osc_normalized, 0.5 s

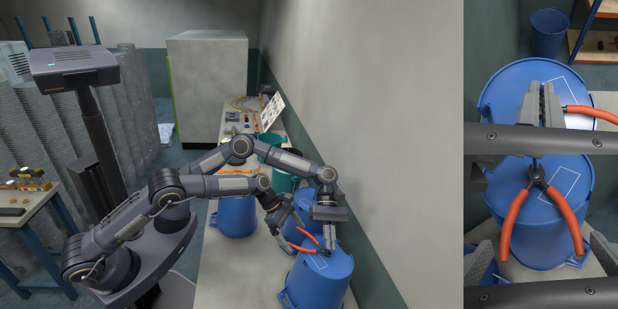R 578 232 247, 71 -6 -70, -8 -100 1, 110. L 688 224 285, 35 -71 -61, -90 -44 0, 3. Base. Camera 650 -318 908, -43 72 -54, 86 52 0

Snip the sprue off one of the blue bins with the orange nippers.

[0.001, 0.002, -0.002, -0.003, -0.008, -0.001, -0.27, 0.000, 0.000, 0.000, 0.000, 0.000, 0.000, 1.00, 0.000, 0.000, 0.000]
